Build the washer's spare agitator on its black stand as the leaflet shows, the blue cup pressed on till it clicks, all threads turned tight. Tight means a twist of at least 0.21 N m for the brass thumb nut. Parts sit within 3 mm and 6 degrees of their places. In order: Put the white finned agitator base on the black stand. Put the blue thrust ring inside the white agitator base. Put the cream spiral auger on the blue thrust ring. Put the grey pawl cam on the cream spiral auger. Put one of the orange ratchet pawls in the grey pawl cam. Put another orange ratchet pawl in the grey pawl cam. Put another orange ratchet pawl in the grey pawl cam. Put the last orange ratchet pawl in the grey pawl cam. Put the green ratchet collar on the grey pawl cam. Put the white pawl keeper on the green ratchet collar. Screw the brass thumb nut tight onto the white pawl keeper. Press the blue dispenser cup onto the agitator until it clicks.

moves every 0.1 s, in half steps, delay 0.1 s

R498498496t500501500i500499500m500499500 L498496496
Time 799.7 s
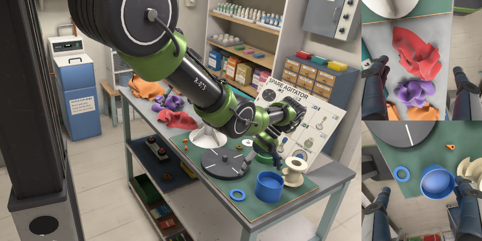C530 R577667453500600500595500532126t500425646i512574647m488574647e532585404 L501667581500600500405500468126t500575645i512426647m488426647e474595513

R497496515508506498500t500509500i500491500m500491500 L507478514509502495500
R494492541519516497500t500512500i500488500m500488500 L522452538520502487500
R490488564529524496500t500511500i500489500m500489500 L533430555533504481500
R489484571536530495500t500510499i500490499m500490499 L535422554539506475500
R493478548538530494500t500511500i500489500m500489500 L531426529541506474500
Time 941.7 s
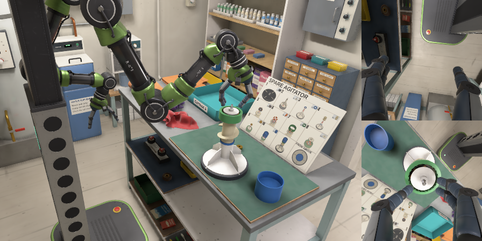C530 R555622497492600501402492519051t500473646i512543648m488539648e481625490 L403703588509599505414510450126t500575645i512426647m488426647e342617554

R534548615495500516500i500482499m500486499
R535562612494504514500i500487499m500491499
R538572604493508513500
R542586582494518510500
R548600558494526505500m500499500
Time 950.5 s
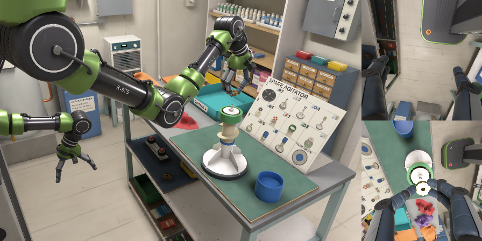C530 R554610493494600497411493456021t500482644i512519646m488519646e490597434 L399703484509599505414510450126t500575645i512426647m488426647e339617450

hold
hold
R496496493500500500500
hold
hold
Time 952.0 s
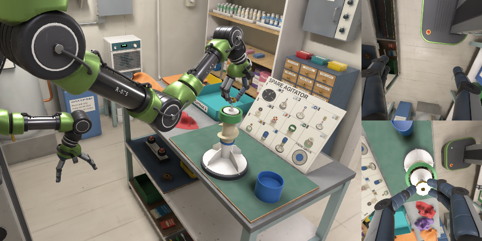C530 R554618495494600497411493456021t500482644i512519646m488519646e488600432 L399703485509599505414510450126t500575645i512426647m488426647e339617450

hold
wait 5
R499498494
R501500493
R500504491
R499508494
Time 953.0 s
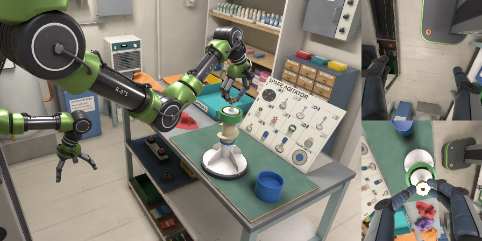C530 R554618494494600497411493456021t500482644i512519646m488519646e488600432 L399703485509599505414510450126t500575645i512426647m488426647e339617450

R498512496
R498514496
hold
hold
hold
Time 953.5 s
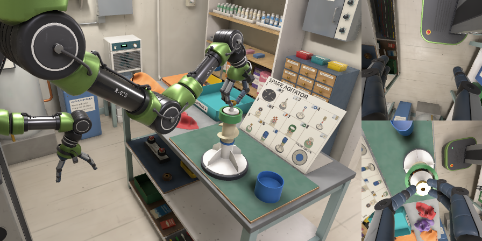C530 R554621494494600497411493456021t500482644i512519646m488519646e488601431 L399703485509599505414510450126t500575645i512426647m488426647e339617450

R499500498
hold
hold
R499504498t500506498i500494498m500493498
R499508498500508500500
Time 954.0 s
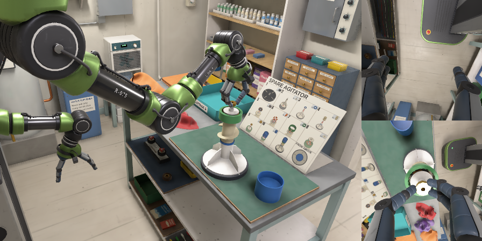C530 R554621494494600497411493456021t500482644i512519646m488519646e488601431 L399703485509599505414510450126t500575645i512426647m488426647e339617450

R496510497500550500500t500505499i500495499
R496506500500596500500
R496502500500632500500
R497498499500648500500i500496499m500495499
R496498497499656498500
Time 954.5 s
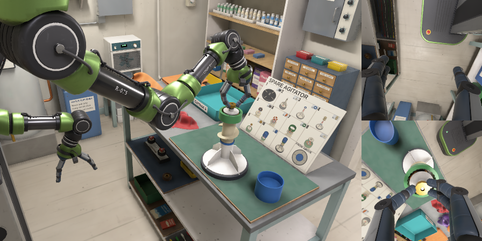C530 R554623494492600501402492516021t500481645i512518646m488519645e488597436 L399703485509599505414510450126t500575645i512426647m488426647e339617450

R496498497499650498500t500505499i500497499m500496499
R498500496498610496500t500502500i500499500m500499500
R499502498497556499500t500499500i500501500m500501500
R500502500497480499500t500498500i500502500m500502500
R501502502500416500500
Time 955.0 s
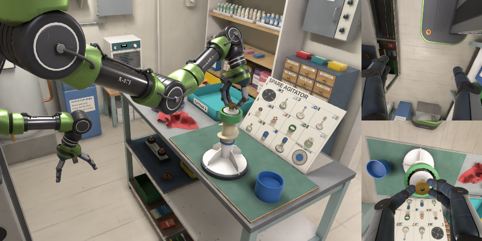C530 R553623494495600505432493573023t500479645i512519646m488519646e490590440 L399703485509599505414510450126t500575645i512426647m488426647e339617450

R501500502500372500500
R500500500500352500500i500501501m500497501
R499498498502346499500t500502499i500499500m500499500
R499498498501352497500t500506498i500497499m500497499
R499496498503390496500t500509497i500493498m500495498
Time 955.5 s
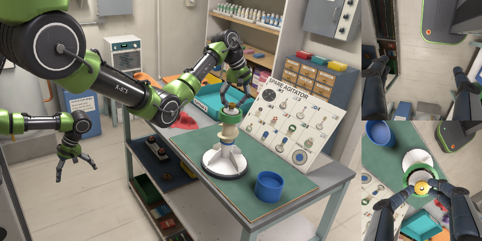C530 R553623495492600499401491493025t500478645i512520646m488519646e487598435 L399703485509599505414510450126t500575645i512426647m488426647e339617450

R500498500503444496500t500508498
R501498497502520499500
R500498496500586500500
R498498496500630500500
R497498495499650498500m500495499
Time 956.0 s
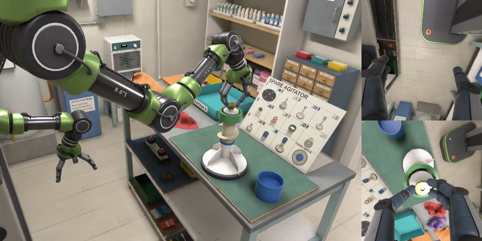C530 R554623494492600499401492485021t500480644i512518646m488518646e487600433 L399703485509599505414510450126t500575645i512426647m488426647e339617450

R497496495499656498500
R497498495499650498500t500505499i500496499m500497499
R497496495499610498500t500502500i500499500m500499500
R498498496497556499500t500499500i500501500m500501500
R499498498497478499500t500499500i500502500m500502500
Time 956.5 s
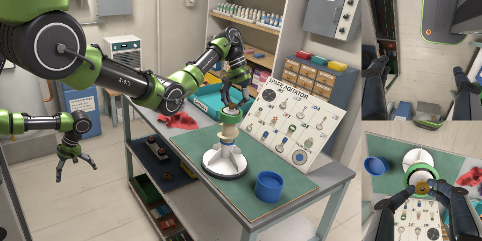C530 R554623494495600506430492571022t500480645i512519646m488518646e490591440 L399703485509599505414510450126t500575645i512426647m488426647e339617450

R500498500498414501500
R500498500500372500500
R500498500500352500500t500499501i500497501m500498501
R499498498501346497500t500502499i500499500m500499500
R500498500503352496500t500506498i500496499m500497499
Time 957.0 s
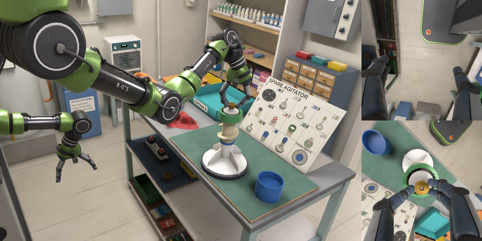C530 R553623495491600501401491514025t500477645i512520647m488519646e488596437 L399703485509599505414510450126t500575645i512426647m488426647e339617450

R500498500503392496500t500509497i500495498m500495498
R500498500503444496500
R501498497502520499500i500495498
R500498496500586500500i500494498m500494498
R497498495500630500500
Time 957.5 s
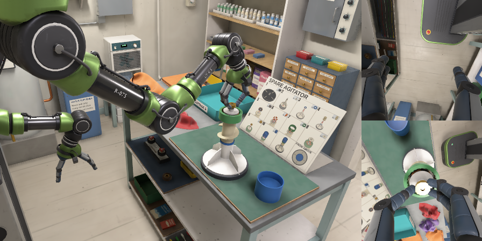C530 R554623494492600498403492476022t500480644i512518646m488519646e487600433 L399703485509599505414510450126t500575645i512426647m488426647e339617450

R497498495499650498500i500495499
R497496495499656498500
R497496495499650498500
R497496495498610496500
hold
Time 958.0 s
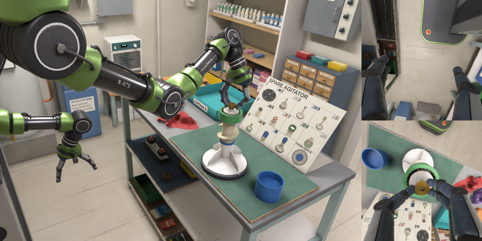C530 R554623494495600506427492568021t500480644i512518646m488518646e490591440 L399703485509599505414510450126t500575645i512426647m488426647e339617450

R498496496497526499500
hold
hold
hold
hold
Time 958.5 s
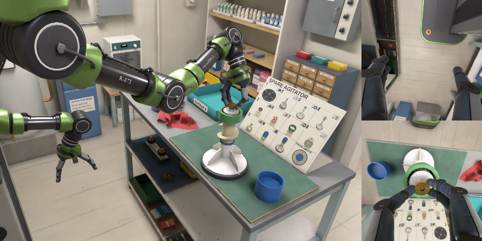C530 R554623494496600505435493576021t500480644i512518646m488518646e491589441 L399703485509599505414510450126t500575645i512426647m488426647e339617450

Rt500503499i500498499m500497499
R499498498500494500500t500499500i500499500m500499500
R499498498500454500500t500498500i500502500m500502500
R498498501501406502500
R500498500500368500500
R500500500502352499500t500498501i500498501m500498501
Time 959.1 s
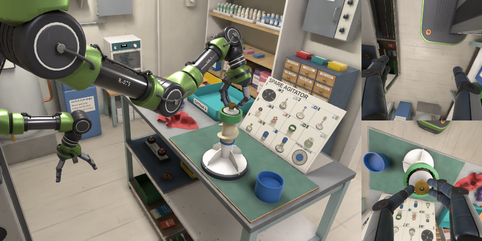C530 R553623494493600503411492544026t500477645i512520646m488520646e489594438 L399703485509599505414510450126t500575645i512426647m488426647e339617450

R499500498501346497500t500501500i500498500m500499500
R502498499501354497500t500505499i500496499m500497499
R502498499501392497500t500509497i500493497m500494498
R502496499503444496500i500494498
R500498496502520499500t500506498i500491497
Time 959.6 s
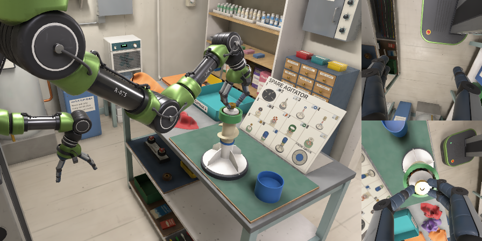C530 R553623495493600497408493461021t500480644i512519646m488517645e487601432 L399703485509599505414510450126t500575645i512426647m488426647e339617450

R500498496502586499500t500505499
R500498496500630500500t500503500i500492498m500497500
R499498494500648500500t500503500i500494499m500498500
R499498494499654498500t500504499i500494498
R499498494499650498500t500504499i500496499
